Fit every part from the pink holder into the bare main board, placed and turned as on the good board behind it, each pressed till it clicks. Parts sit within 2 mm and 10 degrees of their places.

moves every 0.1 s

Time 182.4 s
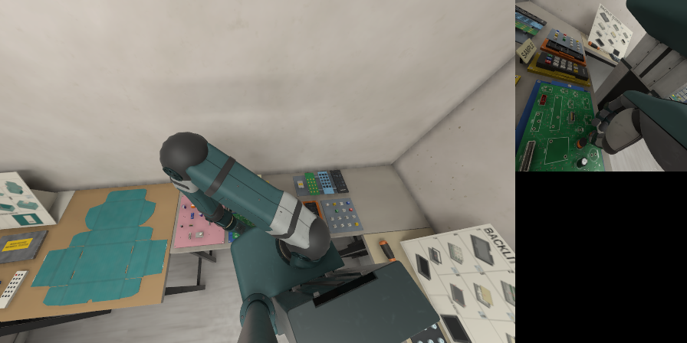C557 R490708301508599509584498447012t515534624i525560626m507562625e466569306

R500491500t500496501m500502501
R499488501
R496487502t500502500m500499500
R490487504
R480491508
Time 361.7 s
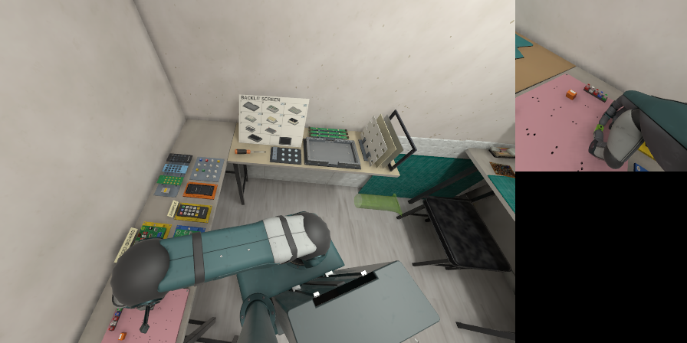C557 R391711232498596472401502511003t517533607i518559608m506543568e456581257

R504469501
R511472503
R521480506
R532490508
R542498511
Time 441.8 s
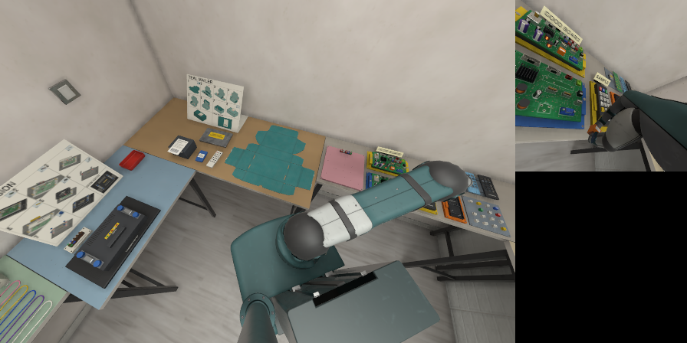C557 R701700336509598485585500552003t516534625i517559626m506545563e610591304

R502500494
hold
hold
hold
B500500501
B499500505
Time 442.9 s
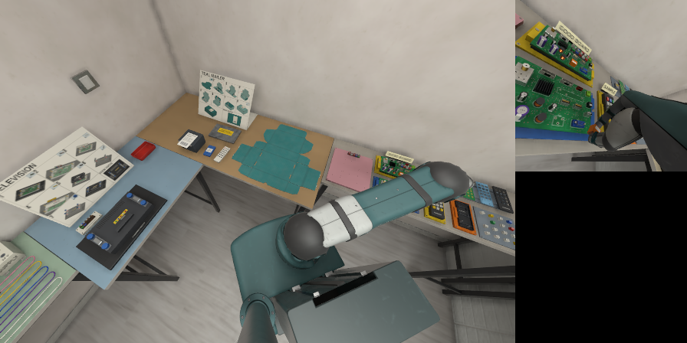C557 R702700335509598485585500552003t516534625i517559626m506545563e610590303

B489500541
B488500547
B487499552
R500500501 B486499557
B485499561
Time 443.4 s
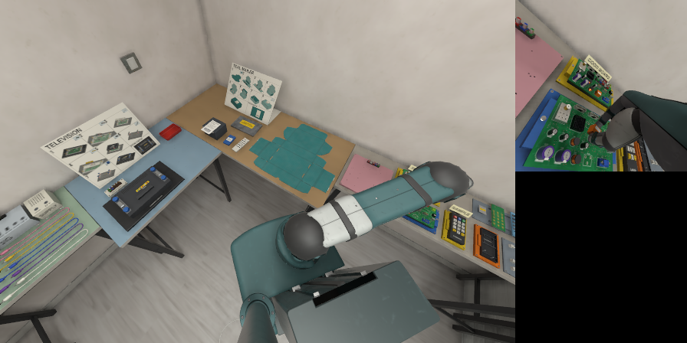C557 R702700335509598485585500552003t516534625i517559626m506545563e611591302

B483499565
B482499569
R499500501 B482499573
B481499576
B480498579
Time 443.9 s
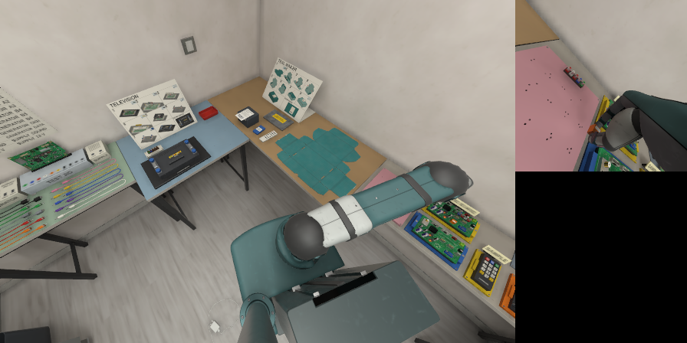C557 R701700335509598485585500553003t516534625i517559626m506545563e611590302

B479498582
B479498583
B479498584
B478498586
B478498587
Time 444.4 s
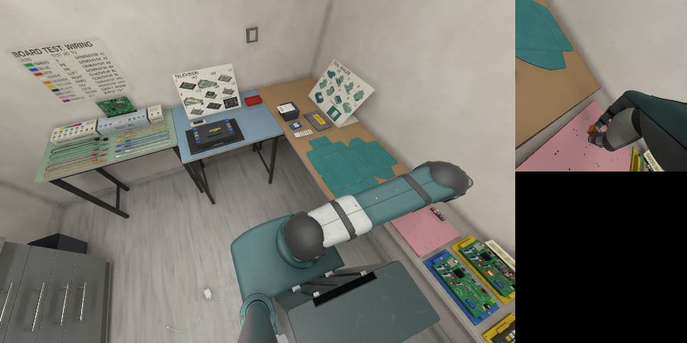C557 R701700335509598485585500553003t516534625i517559626m506545563e611590302

B478498587
B478498587
B478498586
B478498585
B479498584
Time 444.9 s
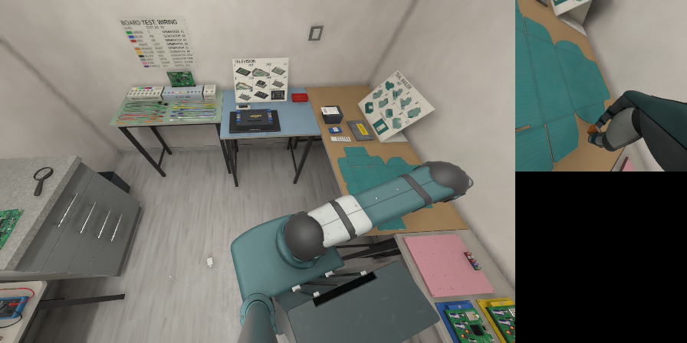C557 R701700335509598485585500553003t516534625i517559626m506545563e610590303

B479498582
B480498580
B481498577
B481498575
B482498571
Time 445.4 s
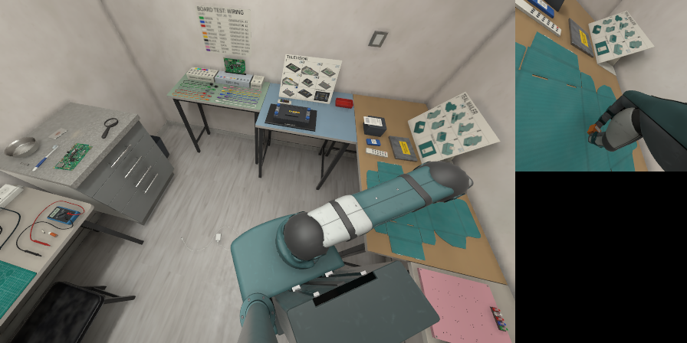C557 R701700335509598485585500553003t516534625i517559626m506545563e610590303

B483498567
B484498562
R500500500 B485498558
B487499553
B488499548
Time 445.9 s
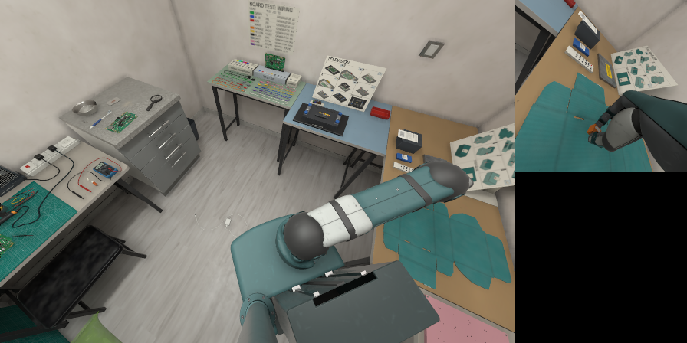C557 R701700335509598485585500553003t516534625i517559626m506545563e610590303

B489499544
B490499540
B492499533
R500499500 B494499527
Rt503510497 B495499522
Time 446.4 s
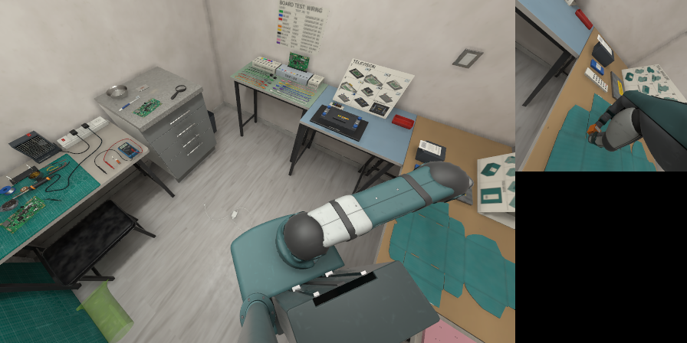C557 R701700335509598485585500552003t516534625i517559626m506545563e610590303

R500500500 B497499516
R501500499 B498499510
R501500499 B499499503
B499499496
Rt500510497i501490497 B497499486
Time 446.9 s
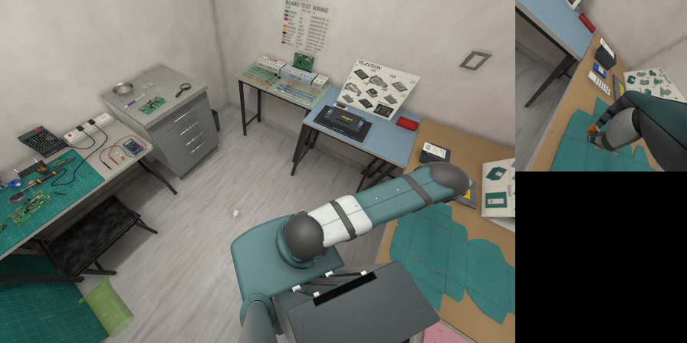C557 R702700335509598485585500552003t518534625i517559626m506545563e610591303

B495499477
R500500499 B492499467
B490499457
R500500499 B489500448
B487500440
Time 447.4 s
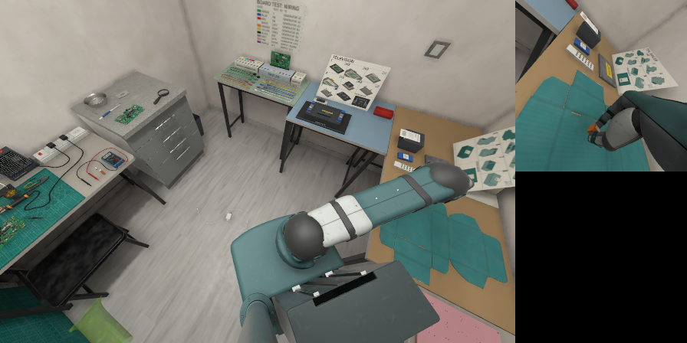C557 R702700334509598485585500552003t517534625i516559626m506545563e609591305

B485500435
R500499499 B484500428
B483501420
B481501415
R500500500 B480501412
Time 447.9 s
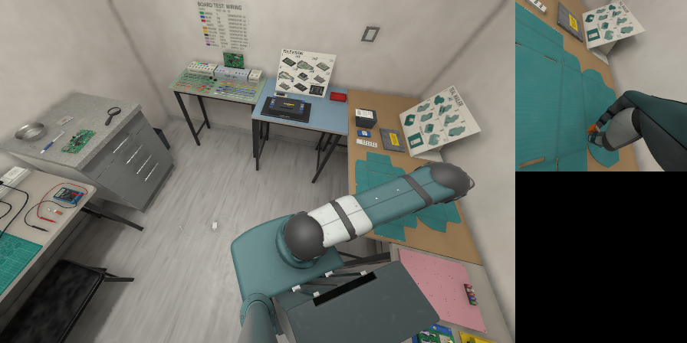C557 R702700334509598485585500552003t517534625i516559626m506545563e609590306

R500500499 B480501409
R500500499500501500500 B480501407
B479502407
R500500500500500500500 B479502407
Rt499509497m500501499 B480502410
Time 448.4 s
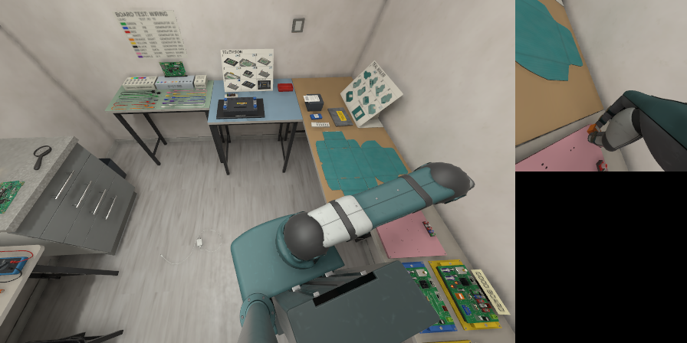C557 R702700334509598485585500552003t517534625i516559626m506545563e609591306

B481502413
B481502418
B482501423
B484501429
R499499500 B485501434
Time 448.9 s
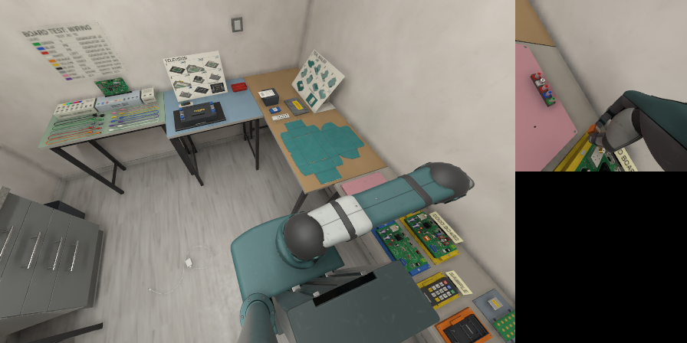C557 R702700334509598485585500552003t515534625i516559626m506546563e609591305

R499499501 B487501442
B489501451
B491501460
R499500501 B492501469
B494501479
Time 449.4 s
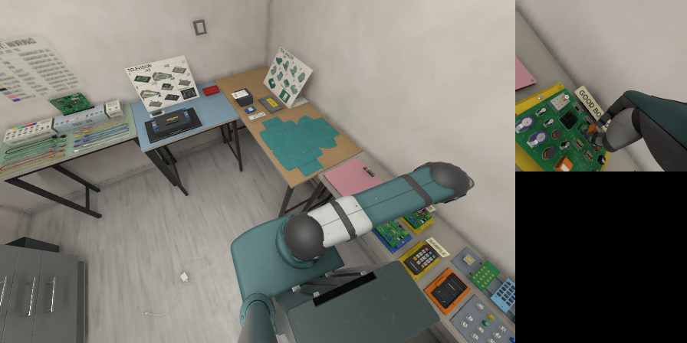C557 R702700334509598485585500552003t515534625i516559626m506546563e610591304

B497500489
R499500501
R499500502
hold
hold
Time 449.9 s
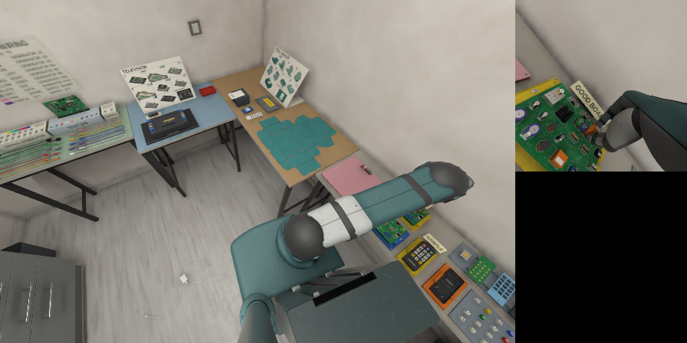C557 R702700335509598485585500552003t515534625i516559626m506546563e610590303

hold
R498500500501502501500 B500500500
R497500500503505503500
R494499499505509507500
R491499499506513510500
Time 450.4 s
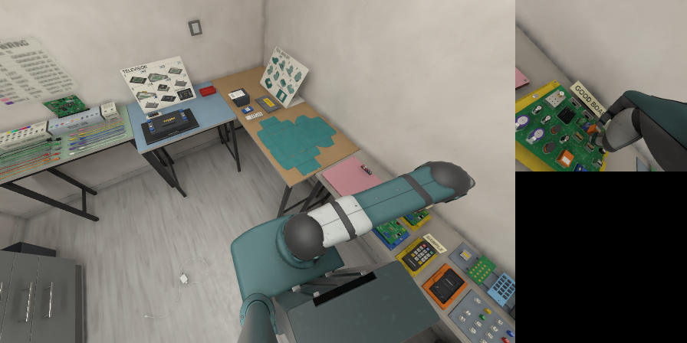C557 R699700335501599490590504544003t515534625i516559626m506546562e610590303

R488500499508518513500
R485500498510523515500t502509497
R484500497510527516500
R483500497509528517500
R483500496508529517500
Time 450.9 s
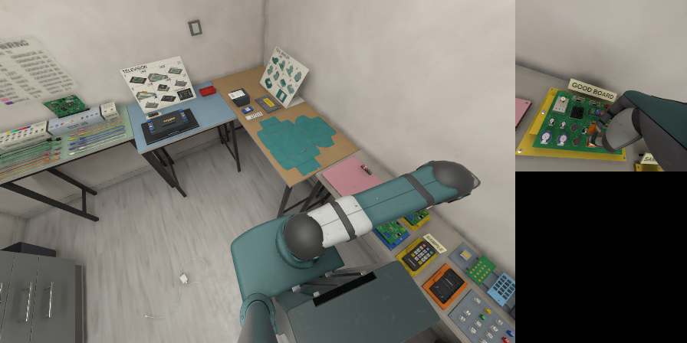C557 R690700335474596513596526503003t516534624i516559626m506546562e610588302

R482500495506530516500
R482501494505530516500
R482501494504530515500
R482501493502530515500
R482501492501531515500
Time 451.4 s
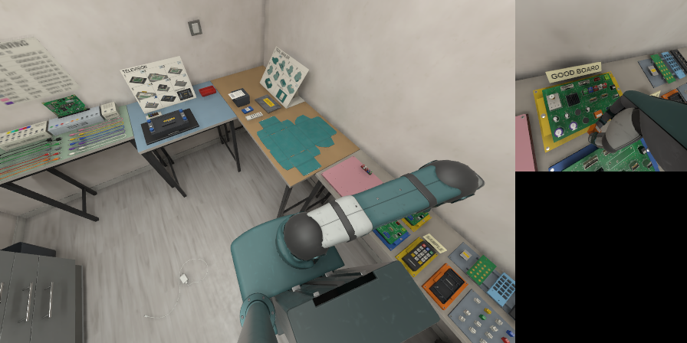C557 R680700332463584539573552456003t516534624i516559626m506546562e610586301

R482500491500531514500
R482500491498531513500
R482500490497531513500
R483500490495531513500
R483500489494531512500
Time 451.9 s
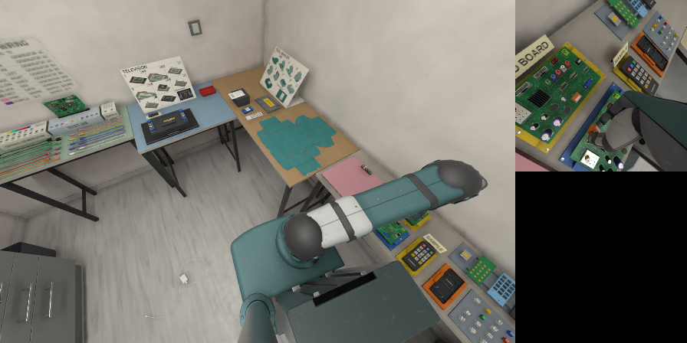C557 R671700328472579554523560424003t516534624i516559626m506546562e609585300

R482500488492531512500
R482500488491531512500
R483500487489531511500
R483500487488530511500
R483499487487529510500
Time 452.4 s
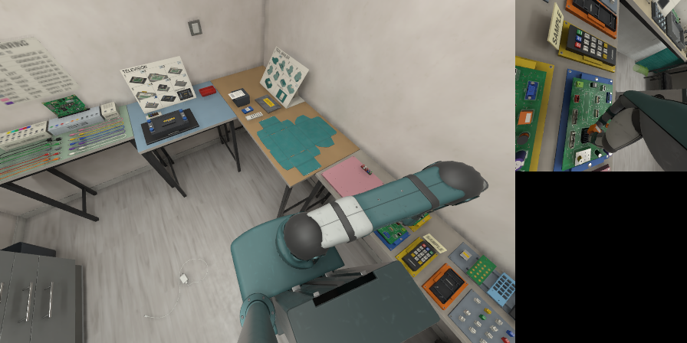C557 R662700321486585551465544417003t516534624i516559626m506546562e610585300

R484499487485529510500
R484499486484529510500
R485500486483528509500
R485500486483526508500
R487500489484522507500
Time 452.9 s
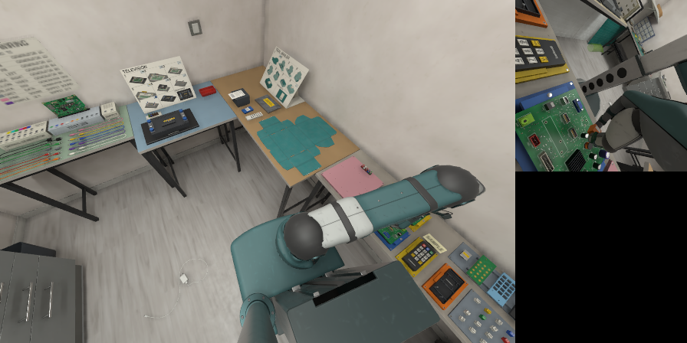C557 R654700312493596529423513438003t516534624i516559626m506546562e611589299

R490501491486518506500
R492506493489513505500
R495511496493508503500
R498516498497504501500
R499517499499501500500
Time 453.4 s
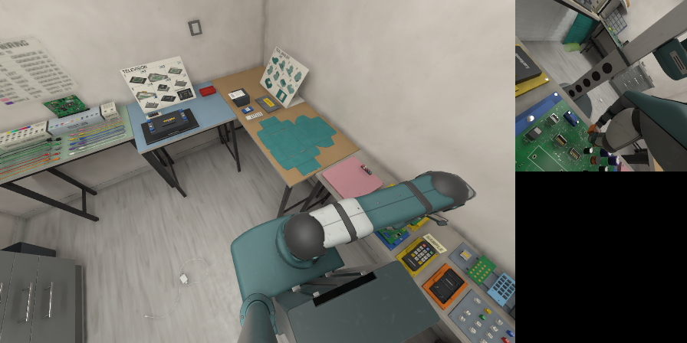C557 R651705309491598516413500452003t516534624i516559626m506546562e613596299

R499515500
R500511500
R500506500
hold
Rt500509498i501489496
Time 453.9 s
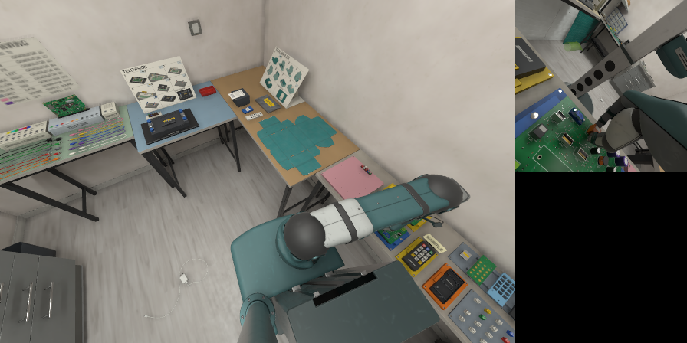C557 R651709309492598516413500452003t516534624i516559626m506546562e614600300

hold
hold
R500501500
R499502501
R499502501
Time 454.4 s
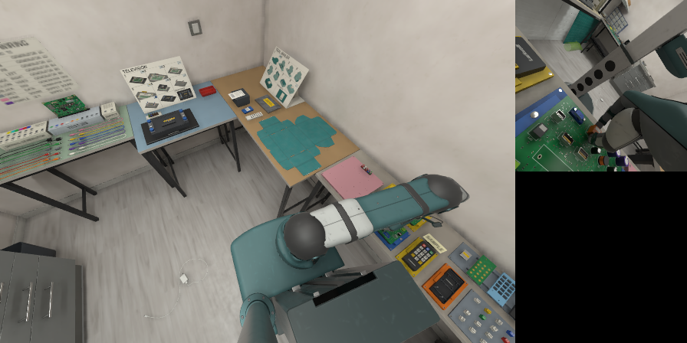C557 R651710309492598516413501451004t515533625i516558626m506546562e613600300

R500502500
R500503500
R500503500
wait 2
R500502500
R500501500
hold
R500501501
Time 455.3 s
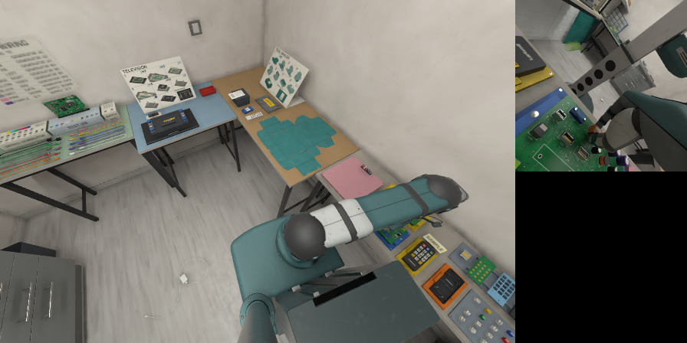C557 R651710309492598516413501451004t515533625i516558626m506546562e614600300

R499501501
hold
R499501499
R499501498
R500501498
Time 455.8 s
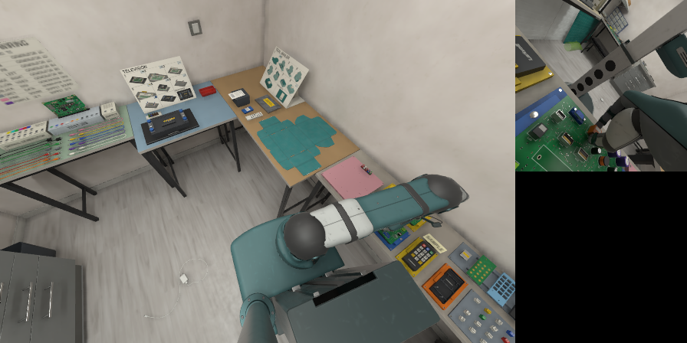C557 R651710309492598516413501451004t515533625i516558626m506546562e614600300

R501501498
R502501500
R503500501
R502500503
R500500503
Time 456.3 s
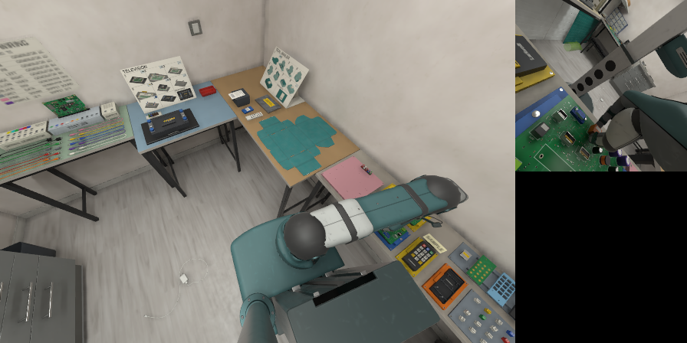C557 R651710309491598516413500451003t515534625i516559626m506546562e614601300

R499500503
R498500501500500500500
R498500499
R499500498
R500500499
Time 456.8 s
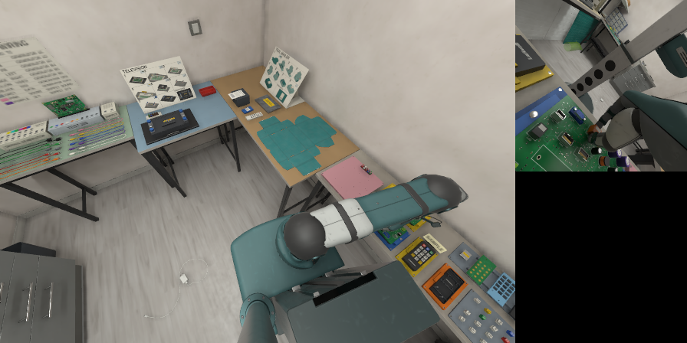C557 R651710309491598516413500451004t515533625i516559626m506546562e613600300

R501500500
hold
R501500500
hold
hold
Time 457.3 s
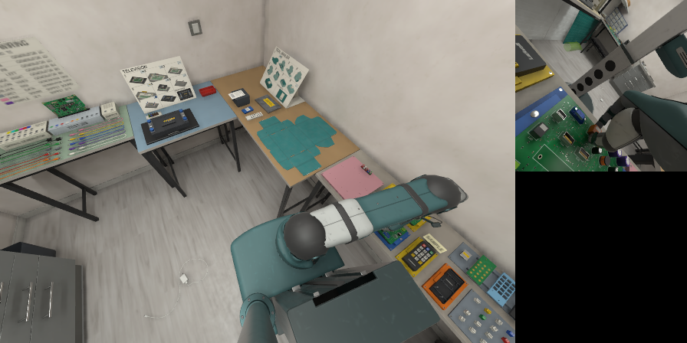C557 R651710309491598516413500451004t515534625i516559626m506546562e614601300

Rt501505499i501495499
Rt501500500i500499500
Rt500498500i500502500
R500501500t500496500i499504500
Rt500494499i499505499m500500502
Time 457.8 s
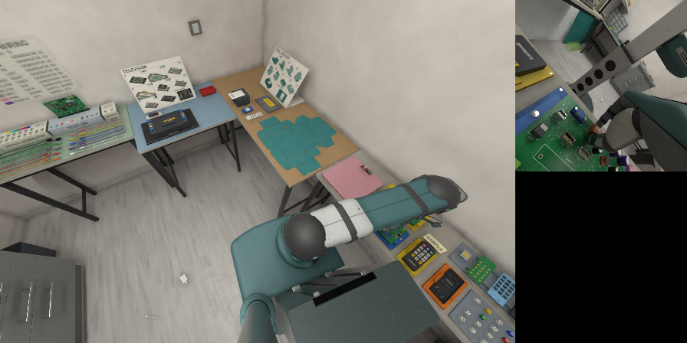C557 R651711309491598516413500451008t515531625i515562626m506546562e614601300

Rt500496499i499505499m500498506
Rt500499499i500502499m500499504
Rt500501500m500499507
R500497500i500499500m500501504
R500493500m500501504
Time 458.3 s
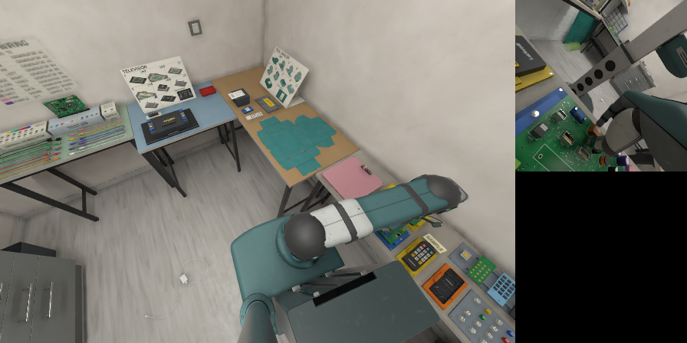C557 R651710309491598516413500451011t515529624i515565625m507544570e614601300

R500491500m500500502
R501490501m500500502
R501492501
Rm500500502
hold
R500500500
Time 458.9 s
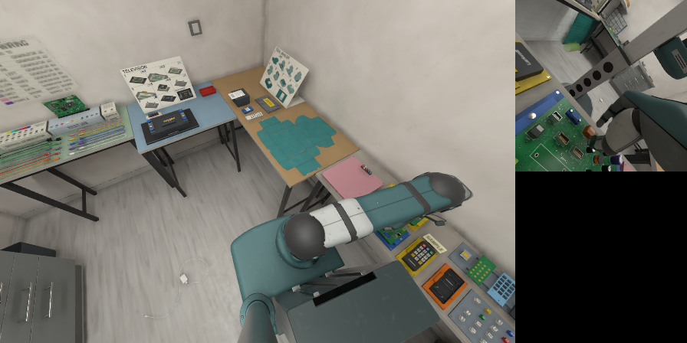C557 R652706309491598516413500451010t515529624i515564625m507544573e613598300

Rm499499501
Rt500505500i501496500
hold
Rt500505500i501496500
Rt500505500i500496500
Rt500504500i500496500
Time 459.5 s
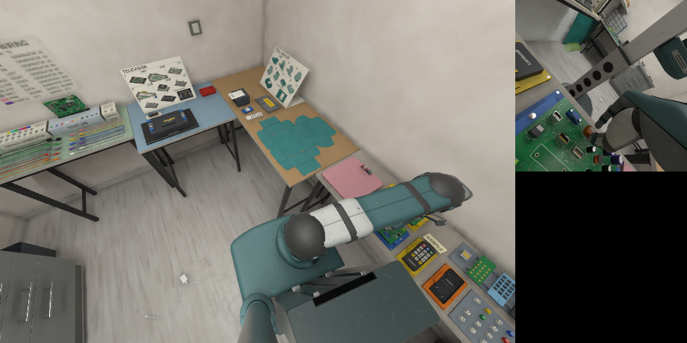C557 R652706309491598516413500451002t516535624i516560625m506543574e613598300

Rt500504500i500496500
Rt499505500i500495500
Ri500495500
R500501500t500505500i501495500
R500504500t500503499i500497499
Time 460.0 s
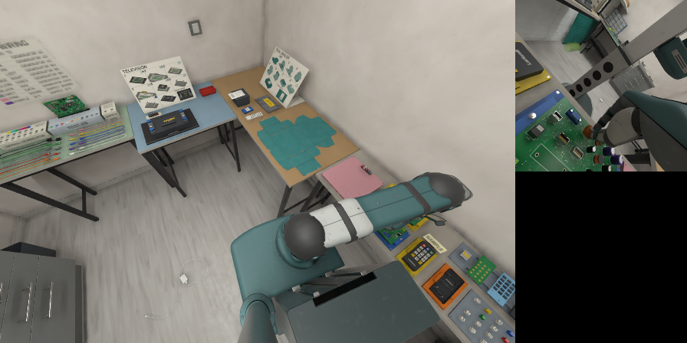C557 R652707309491598516413500451000t515540625i516554626m506543574e613598300

R500506500t501511496i502489496m500500498
R500505500t501514495i502487495m501500497
R501504500t501504499i501495499
R501505500t501506498i501493497m500500497
R501506501m500500497
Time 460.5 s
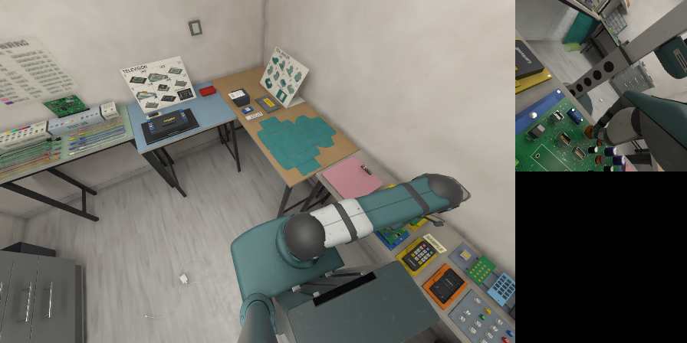C557 R652708309491598516413500451000t515543624i516554626m507543571e614599300

R501507501t501507498i501492497
Rt501508498i502490497
Rt501509497i502489496
R501507500t501510497i502488496
Rt501511496i502487495
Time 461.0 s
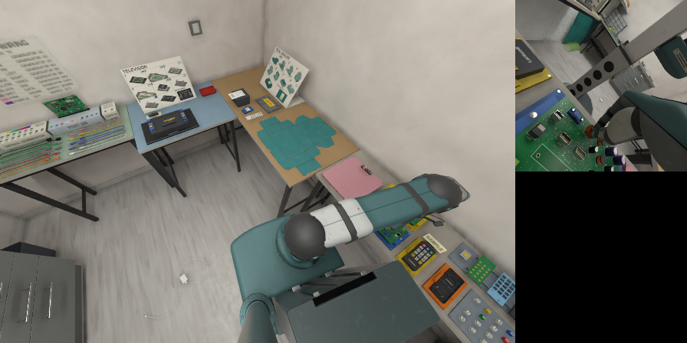C557 R652708310491598516413500451000t515543624i516555626m506543569e614600300

Ri503486495m500501499
R500508501t502513495i503485494
Ri503483494m500501498
Rt501515494i502483493
R501508500t502516493i503482492
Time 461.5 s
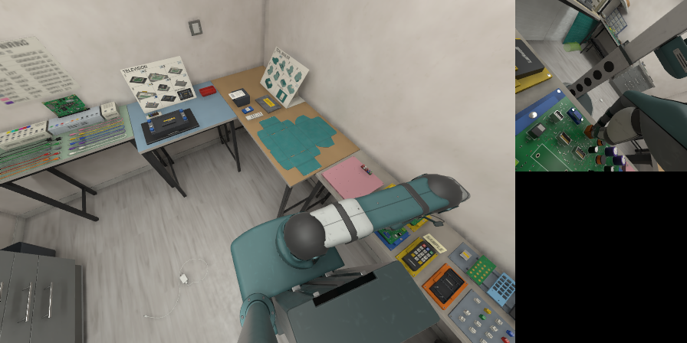C557 R652708309491598516413500451000t515543624i516554626m506544567e614599300

R501501501t502513494i503484493
Rt501502498i501494497m500499503
R501502500t500490500i499506499m500500506
Rt500486501i498510500m500500506
R501500500i498511500m500500505
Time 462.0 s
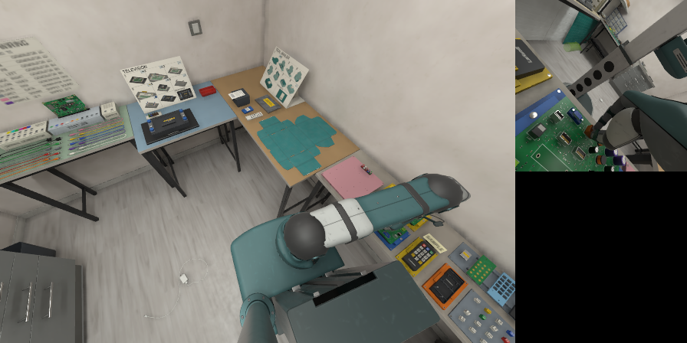C557 R652708309491598516413500451000t515537624i516557624m506544572e614599300

R500497500t500492501i498511501m500500502
R500494500t500497500i499506500
R500490500i500501500
R500488502501499500500i500498500
R501487504502497499500
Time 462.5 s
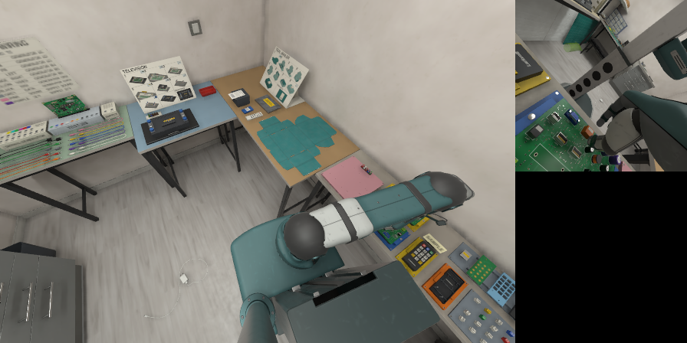C557 R652705310491598516413500451010t515530624i515566625m506544574e613596300

R503490508505493498500
R505495513509488496500i500499500
R506499519512483494500
R508500525515478493500
R508501529516474492500
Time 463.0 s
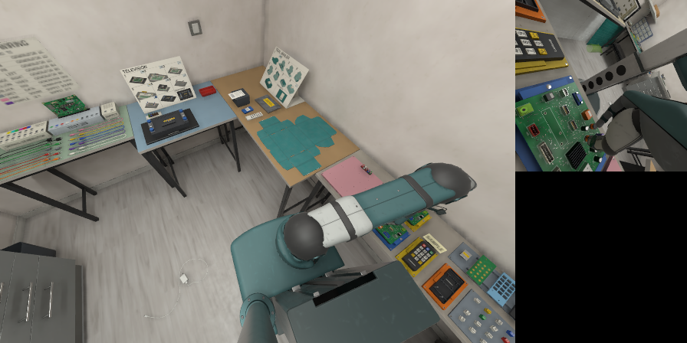C557 R654702319493595531429517432010t515529624i515564625m507544574e610590303

R509501530516472491500
R508501530516470491500
R509500531515470491500
R508501531513470490500
R508501531512470489500
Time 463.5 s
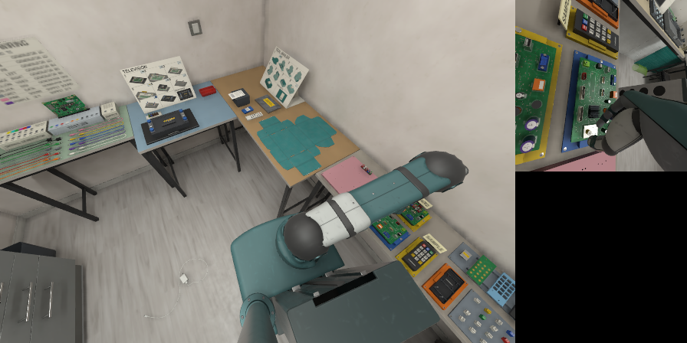C557 R659702336485585551477547415010t515529624i515564625m507544574e607586308

R507500531511469489500
R506500531510468489500
R506500532509468489500
R506500532508469488500
R505500531507469487500
